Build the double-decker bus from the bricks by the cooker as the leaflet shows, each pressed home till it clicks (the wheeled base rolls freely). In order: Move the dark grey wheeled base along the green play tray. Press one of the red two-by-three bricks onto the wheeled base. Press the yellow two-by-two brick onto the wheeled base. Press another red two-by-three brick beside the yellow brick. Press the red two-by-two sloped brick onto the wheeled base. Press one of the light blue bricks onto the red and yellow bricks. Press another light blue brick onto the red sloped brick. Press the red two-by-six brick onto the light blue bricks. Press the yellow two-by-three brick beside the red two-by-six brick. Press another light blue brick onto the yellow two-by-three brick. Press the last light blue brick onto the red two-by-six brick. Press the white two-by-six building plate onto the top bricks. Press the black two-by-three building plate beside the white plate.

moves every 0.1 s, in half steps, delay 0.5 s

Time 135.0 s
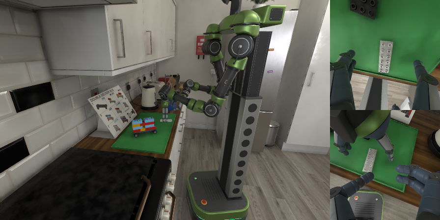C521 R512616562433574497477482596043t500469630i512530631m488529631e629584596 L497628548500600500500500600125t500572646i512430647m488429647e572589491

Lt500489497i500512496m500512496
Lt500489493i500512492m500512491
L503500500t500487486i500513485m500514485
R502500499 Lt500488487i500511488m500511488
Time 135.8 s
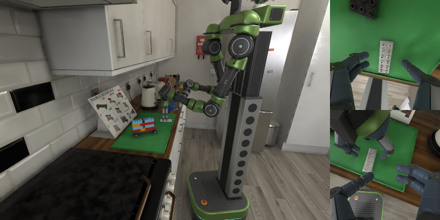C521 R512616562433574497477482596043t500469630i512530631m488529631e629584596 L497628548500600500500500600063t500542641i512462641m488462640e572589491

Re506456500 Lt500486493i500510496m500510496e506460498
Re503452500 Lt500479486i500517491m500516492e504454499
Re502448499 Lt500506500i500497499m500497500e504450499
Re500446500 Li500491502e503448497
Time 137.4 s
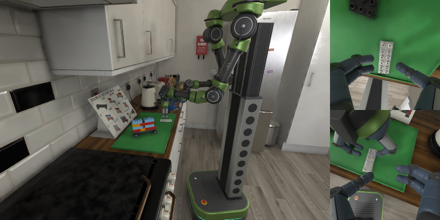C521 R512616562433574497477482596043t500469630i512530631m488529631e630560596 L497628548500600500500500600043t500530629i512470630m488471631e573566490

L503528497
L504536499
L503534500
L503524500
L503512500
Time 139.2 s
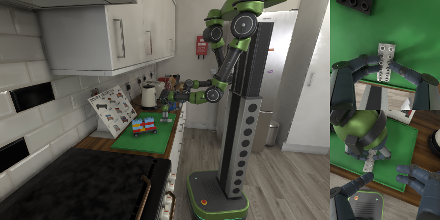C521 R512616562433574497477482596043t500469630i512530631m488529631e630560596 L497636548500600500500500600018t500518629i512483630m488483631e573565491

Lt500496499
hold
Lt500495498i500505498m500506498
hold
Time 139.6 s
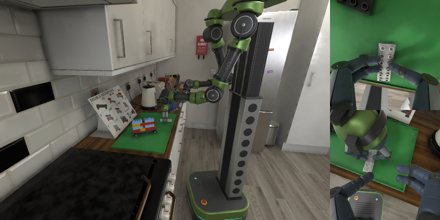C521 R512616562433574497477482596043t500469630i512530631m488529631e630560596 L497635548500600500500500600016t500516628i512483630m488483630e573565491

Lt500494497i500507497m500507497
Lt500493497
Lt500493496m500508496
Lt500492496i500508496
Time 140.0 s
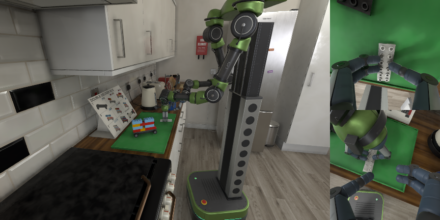C521 R512616562433574497477482596043t500469630i512530631m488529631e630560596 L497635548500600500500500600015t500516628i512483631m488483631e573566491

Lm500509496
Lt500491495m500509495
Li500509495m500510495
Lt500490494i500510495
L500496497
L495490491
R500500497500498500500 L486476480500498500500t500489493i500511494m500511494
R496500495500496497500 L476460468500494500500
R487504490502490493500 L464442452500492500500t500488493i500512494m500512494
R476506484502484487500 L453430438500490500500
R464510476506476482500 L442422426500488500500
R453512469507468478500 L435420421500486500500
R447514466511464475500 L432422416500484500500
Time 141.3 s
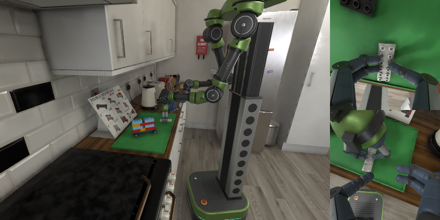C521 R512616562433574497476482595043t500469630i512530631m488529631e629560596 L496633546500600500499500600015t500516628i512483631m488483631e572565490

R443514464512462474500 L431426412499484498500
R443514464513462476500 L429432411497484500500
R443514464516460476500 L427438407498484501500
R445514463517460477500 L424448404498482501500
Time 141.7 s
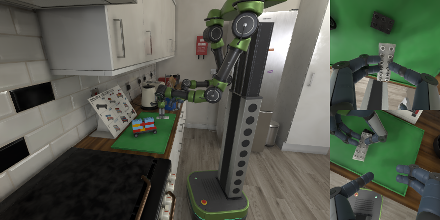C521 R508617559439579492466483592043t500469630i512530631m488529631e618565593 L488622536500600501493499600015t500516628i512483631m488483631e569565488

R444512461517462477500 L424458402500482500500
R444512461519462479500 L423470400500482500500i500511494
R444512461520462480500 L423484403500484500500m500511494
R444514461521460482500 L431496412500484500500
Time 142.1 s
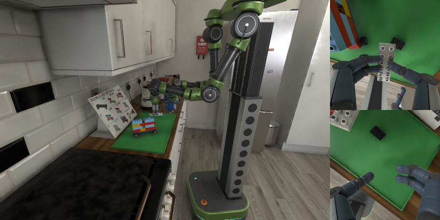C521 R498620553453587486444483581043t500469630i512530631m488529631e597569590 L475610521500600500484500599015t500516628i512483631m488483631e561562485

R444514461523462483500 L442504426500486500500
R445514463524462485500 L458508444498490501500
R448514463525462486500 L472508461498494501500
R453512466523466491500 L483506477498496501500
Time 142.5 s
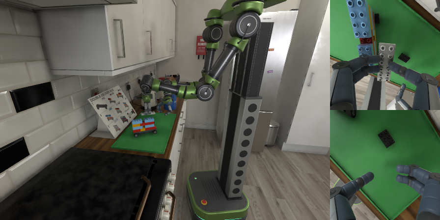C521 R489623546468594487425484565043t500469630i512530631m488529631e575569585 L462604505500600501474499597015t500516628i512483630m488483631e551558481

R461510470520470493500
R471506478515478496500
R481504484510484497500
R489502493506490498500
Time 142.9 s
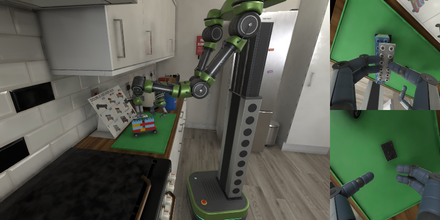C521 R479626540480598494412484544043t500469630i512530631m488529631e556563577 L452605493501600501467500594015t500516628i512483630m488483631e544553477

hold
hold
hold
hold
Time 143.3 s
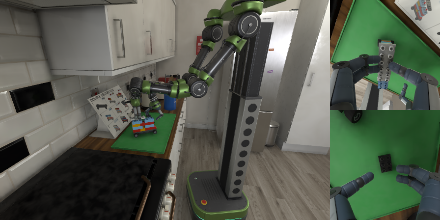C521 R473628535484599502405484527043t500469630i512530631m488529631e544557570 L451605491500600500466500594015t500516628i512483630m488483631e543553477

hold
L508500504501500502500
L512502505504500502500
R503498500 L515506505
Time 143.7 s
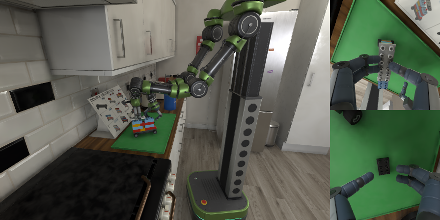C521 R472628535485599503404485523043t500469630i512530631m488529631e542555569 L451605491500600500466500594015t500516628i512483630m488483631e544553477

L512504505
L508504504501498502500
hold
L504504502
L506506500
L506508500
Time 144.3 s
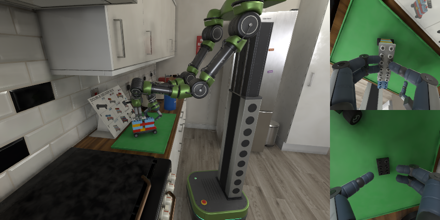C521 R472628535485599503404485523043t500469630i512530631m488529631e542555569 L452606492500600502466498594015t500516628i512483630m488483631e546554477

L504510502
L504516502
L504524502497500497500
L504534502
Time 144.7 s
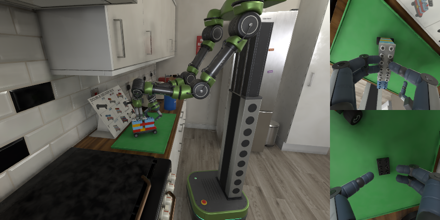C521 R472628535485599503404485523043t500469630i512530631m488529631e542555569 L453607492499600502465497594015t500516628i512483630m488483631e546555477

L504540502495500497500t500486492m500512495
L504546502495500497500t500485491i500513494m500513494
R497500500 L506550500t500484490i500515493m500515493
L508550501
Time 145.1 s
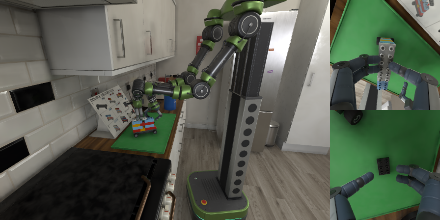C521 R472628535485599503404485523043t500469630i512530631m488529631e542555569 L453608492498600503465497594015t500516628i512483630m488483630e546554477

Lm500517493
Lt500485493
Lm500517494
hold
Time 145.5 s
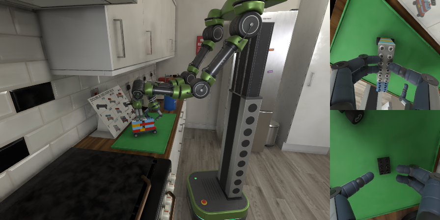C521 R472628535485599503404485523043t500469630i512530631m488529631e542555569 L452609492499600500465499594016t500515625i512482630m488482630e545553477

hold
hold
hold
hold
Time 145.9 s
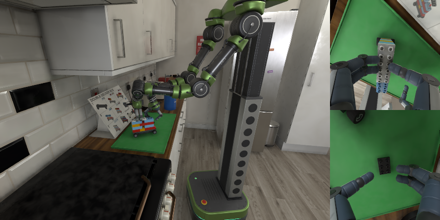C521 R472628535485599503404484523043t500469630i512530631m488529631e542555569 L452609492498600500465500594016t500515624i512482629m488481629e544553477

hold
hold
hold
hold
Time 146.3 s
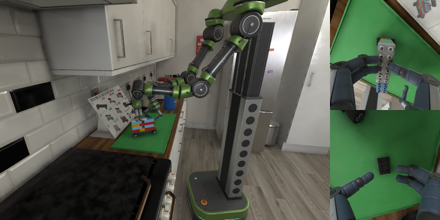C521 R472628535485599503404484523043t500469630i512530631m488529631e542555569 L452609492498600500465500594016t500515624i512482629m488481629e544553477

hold
hold
hold
hold
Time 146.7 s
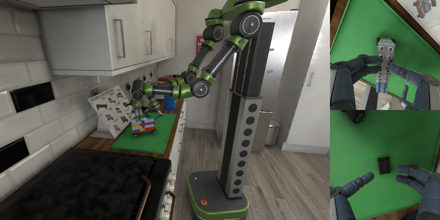C521 R472628535485599503404484523043t500469630i512530631m488529631e542555569 L452609492498600500465500594016t500515624i512482629m488481629e544553477

hold
hold
hold
hold
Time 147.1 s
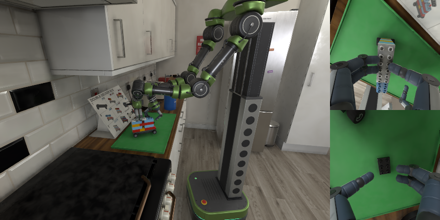C521 R472628535485599503404484523043t500469630i512530631m488529631e542555569 L452609492498600500465500594016t500515624i512482629m488481629e544553477

hold
hold
hold
hold
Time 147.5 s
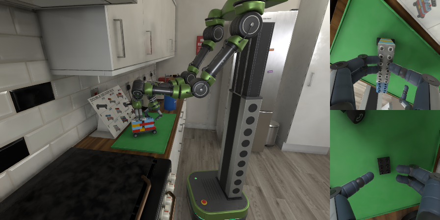C521 R472628535485599503404484523043t500469630i512530631m488529631e542555569 L452609492498600500465500594016t500515624i512482629m488481629e544553477

hold
hold
hold
hold
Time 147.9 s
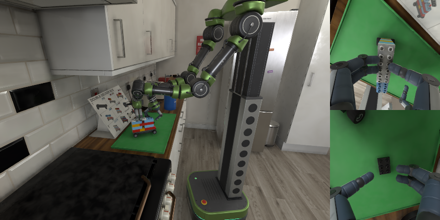C521 R472628535485599503404484523043t500469630i512530631m488529631e542555569 L452609492498600500465500594016t500515624i512482629m488481629e544553477

R497506500 L511524501503502497500t500490496i500511497m500511497
R497508500500500497500 L510504499506502498500t500498499i500503499m500503499
R496516501499500493500 L509498498t500501500i500499500m500499500
R497518500498500488500 L504498499504500499500t500502500i500497500m500497500
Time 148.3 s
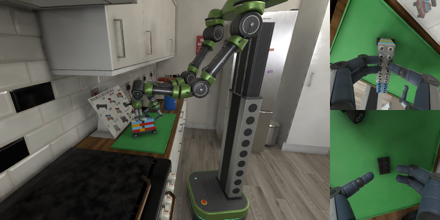C521 R472628535485599503404484523043t500469630i512530631m488529631e542555569 L452609492498600500465500594016t500515624i512481629m488481629e544553477

R500522500496500485500 L506496500t500504500i500496500m500496500
R503524500496500485500 L508494501501500502500t500501500i500499501m500499501
R504524502496500485500 L508488501t500506501i500493501m500493501
R503520503497500487500 L506478498t500516509i500485507m500485507
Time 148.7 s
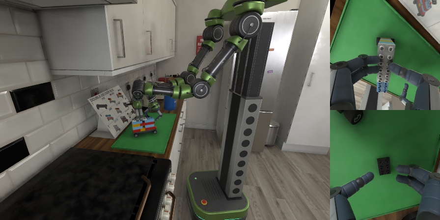C521 R472629535486599503404486523043t500469630i512530631m488529631e541555569 L453609492499600502465498594016t500516625i512482629m488482629e546554477

R501514502 L508462488497500505500t500517511i500484509m500484509
R501510502499500493500t500505499i500496500m500496500 L514448473496502511500t500513509
Rt500513499i500488500m500488500 L528448447491504521500t500508505
Ri500488500m500488500 L543456424489506530500i500498501m500498501
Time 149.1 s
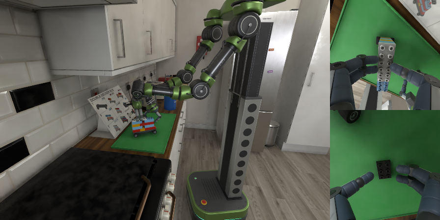C521 R471634535495600501403495523043t500469630i512530631m488529631e534550568 L453608492499600503465497594023t500519625i512479629m488478629e547555477

R506500500t500512500i500488500m500488500 L554476407486508536500
Rt500502499i500498499m500498499 L558490401484508540500
Rt500501499i500499499m500499499 L556506400484508540500
Rt500504498i500496498m500496498 L555514401485508541500t500501500
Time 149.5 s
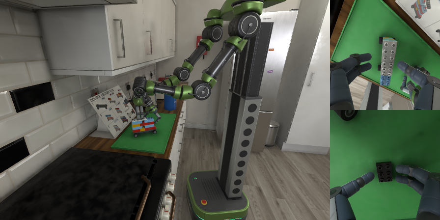C521 R471636535500600500403500523034t500474630i512526631m488525631e529545566 L455601488494600501466497594056t500536636i512463638m488463638e550557476

Ri500496499m500496499 L552518403487508540500
L550518408487508537500
L543516421489506533500
L537512435489504528500
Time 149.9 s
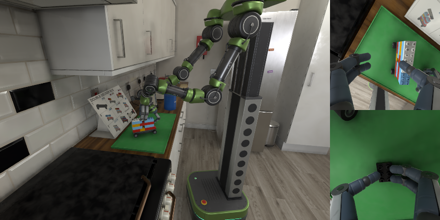C521 R472636535500600500403500523019t500482629i512518630m488518630e529545566 L463598472472596493471498596059t500538637i512462638m488462638e567565473

L526506454494502521500
L517502470495502512500
L510498487498502507500
L505498496
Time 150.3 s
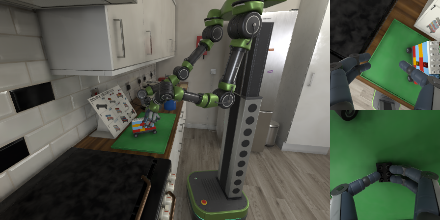C521 R471636535500600500403500523018t500482629i512517630m488517631e529545566 L471601456451587489476499597060t500539637i512462638m488462638e583568473

hold
hold
hold
hold
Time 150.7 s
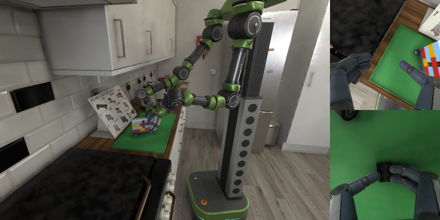C521 R471636535500600500403500523018t500482629i512517630m488517631e528544566 L474602449443581487478500597060t500539637i512462638m488462638e588569474

L501500502
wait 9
R503498503
hold
R503494503
R504494502
R504492502t500503499i500497499
R503490500t500504498m500497498
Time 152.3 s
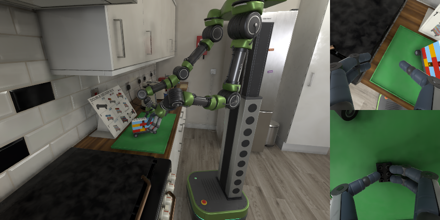C521 R471636535500600500403500523018t500482629i512517630m488517631e528545566 L474602449443581487478500597060t500539637i512462638m488462638e588569474

Rt500505498i500496499m500496499
Rt500505497i500496498m500496498
Rt500506497i500495498m500495498
Rt500507497
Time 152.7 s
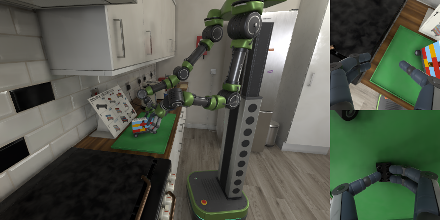C521 R471635535500600500403500523015t500484629i512516630m488516631e529545566 L474602449443581487478500597060t500539637i512462638m488462638e588569474

Rt500507496i500494497m500494497
Rt500508496
Rt500508495i500493497m500493497
Rt500509495
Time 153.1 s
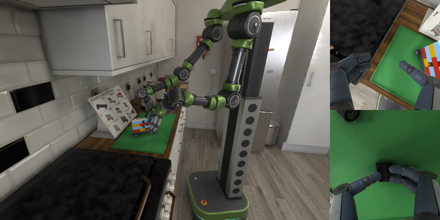C521 R471634535500600500403500523015t500484629i512516631m488516631e530546566 L474602449443581487478500597060t500539637i512462638m488462638e588569474

R503496503
hold
hold
R504498502
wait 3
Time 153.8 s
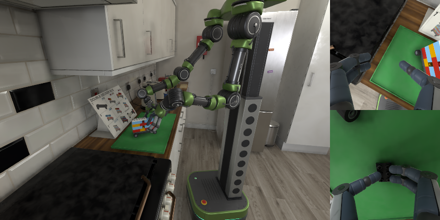C521 R471634535500600500403500523015t500484629i512516631m488516631e530546566 L474602449443581487478500597060t500539637i512462638m488462638e588569474

R504492499498502504500
R503484495497506505500
R505468488493512511500
R506450479492518515500
R508434469487526519500
R507424462484532519500
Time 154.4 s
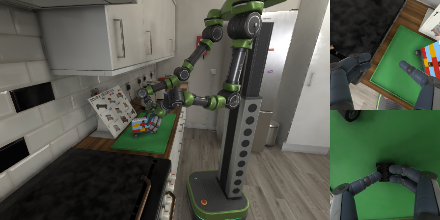C521 R472634535500600500403500524015t500484629i512516631m488516631e530546567 L474602449443581487478500597060t500539637i512462638m488462638e588569474

R509420458483536514500t500510494i500492496m500492496
R508422454482538510500t500512493i500491496m500491496
R507428452484540503500t500512492i500490495
R505436451487540498500
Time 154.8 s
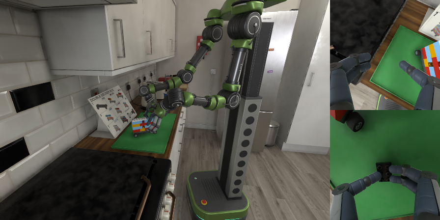C521 R472627531492600496406494532015t500484629i512516631m488516631e539554569 L474602449443581487478500597060t500539637i512462638m488462638e588569474

R505444451491540492500
R505450451492540488500
R504458452496540485500
R505466451497540484500
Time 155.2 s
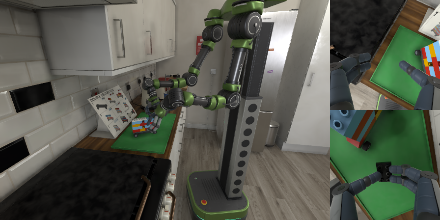C521 R473614523484598490415491553015t500484629i512517631m488516631e547558571 L474602449443581487478500597060t500539637i512462638m488462638e588569474

R505476451499540483500
R505484451501540483500
R502494453501538483500
R503502458503534485500
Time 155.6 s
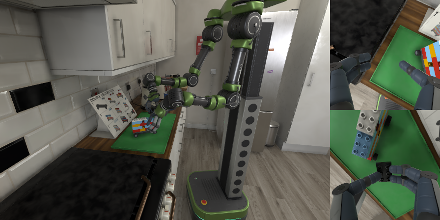C521 R473606515487599489430499571015t500484628i512517631m488516631e547558569 L474602449443581487478500597060t500539637i512462638m488462638e588569474

R504510465502530487500
R504512471505524490500
R504512480505518493500
R502508487503512495500
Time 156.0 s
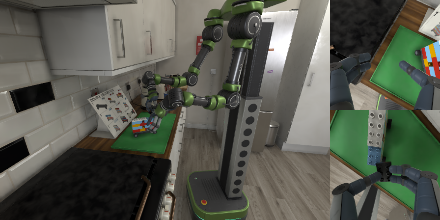C521 R474603506496600492450505587015t500484628i512517631m488516631e545556566 L474602449443581487478500597060t500539637i512462638m488462638e588569474

hold
hold
hold
hold
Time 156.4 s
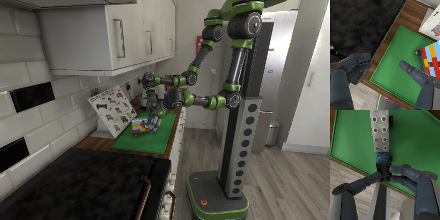C521 R474605501500600495462505592015t500484628i512517631m488516631e543554563 L474602449443581487478500597060t500539637i512462638m488462638e588569474

hold
hold
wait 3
R493502501
R485504497501500502500
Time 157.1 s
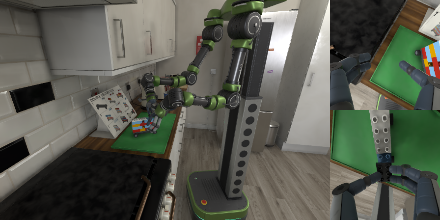C521 R474605500502600495465505593015t500484628i512517631m488516631e543553562 L474602449443581487478500597060t500539637i512462638m488462638e588569474

R480504496
R483504496503500500500
R490504498
R494502500
R500504500
R501504502
R503508503 L503498503
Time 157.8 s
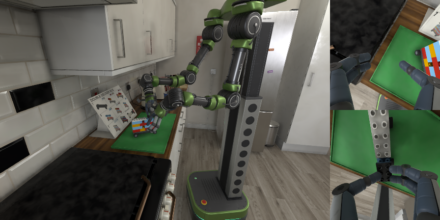C521 R471606499501600496465504594015t500484628i512517631m488516631e540551561 L474602449443581487478500597060t500539637i512462638m488462638e588569474

R503510503
R503516503501500502500
R503524503504500502500
R504532502m500490495
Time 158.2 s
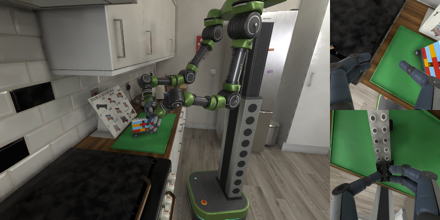C521 R471607499501600497465503594015t500484628i512517631m488516631e539551560 L474602449443581487478500597060t500539637i512462638m488462638e588569474

R504538502506500500500t500513493i500489495m500489495
Rt500514493i500488495m500487494
R507534505t500515492i500486494m500486493
Rt500516490i500485493m500484492
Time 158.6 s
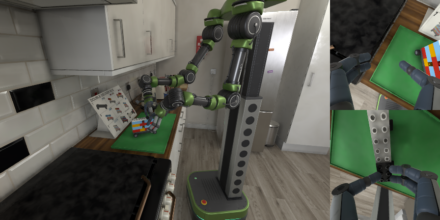C521 R470608499501600497465503594015t500484628i512517630m488516631e539550560 L474602449443581487478500597060t500539637i512462638m488462638e588569474

Ri500484493
Rt500517490
Rt500517491
hold
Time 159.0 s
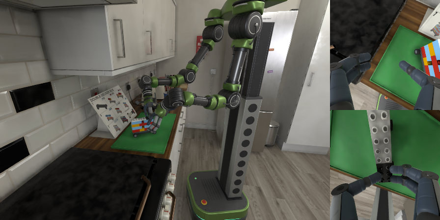C521 R470609498499600499465501594015t500485627i512518630m488517630e538549559 L474602450442581487478500597060t500539637i512462638m488462638e588569474

hold
R511516507499500496500t500510496i500491497m500491497
R509502508496500495500t500501500i500499500m500499500
R508498506t500499500i500501500m500501500
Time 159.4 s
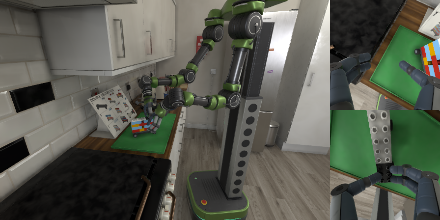C521 R470609498499600499465501594016t500485626i512518629m488517630e538549559 L474602450443581487478500597060t500539637i512462638m488462638e588569474

Rt500497500i500503500m500503500
R504496502t500496500i500505500m500505500
R505492503t500499500i500501500m500501500
R505484503498500501500t500493501i500507501m500509501
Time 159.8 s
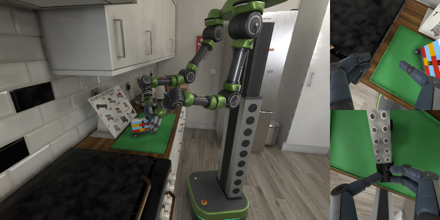C521 R470609499501600497465503594016t500484626i512517629m488517630e538550559 L474602449443581487478500597060t500539637i512462638m488462638e588569474

R508476506497500503500t500484508i500515507m500516506
R515462511491500511500t500482510i500516509m500517509
R524450519487498519500t500486509
R535440526479498528500t500493504i500505503
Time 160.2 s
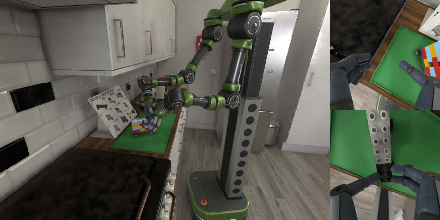C521 R470609499501600497465503594022t500481626i512521629m488520630e539551560 L474602449443581487478500597060t500539637i512462638m488462638e588569474

R543438532476498534500
R545440535473500536500
R545444535473500536500
R540448532475500532500
